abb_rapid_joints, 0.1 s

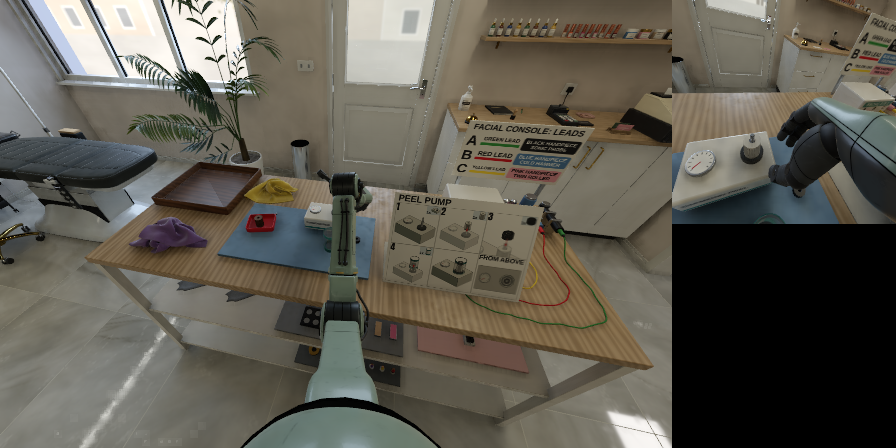R joints 0 42 89 -12 -89 48, 829 -7 134, 27 27 -92, 71 -70 1, 44, tips 19 25 149, 31 88 150, 8 88 150, -14 48 80. Torso joints 553. Camera 114 4 691, 75 3 -66, 4 -100 0
MoveAbsJ [-0.3,42.3,88.5,-12.0,-89.4,48.0], vmax, fine, tool0;
g_MoveTo 44.1;
Set_thumb [19.5,24.7,148.8];
Set_index [30.7,87.9,149.9];
Set_middle [8.3,87.9,149.7];
Set_ring [-13.5,48.2,79.7];
Set_torso [553.4];

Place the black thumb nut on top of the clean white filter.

MoveAbsJ [-0.2,41.8,88.1,-14.3,-92.2,40.6], vmax, fine, tool0;
g_MoveTo 36.7;
Set_thumb [19.5,28.6,148.2];
Set_index [30.7,85.9,149.4];
Set_middle [8.3,85.8,149.3];
Set_ring [-13.6,48.2,78.7];
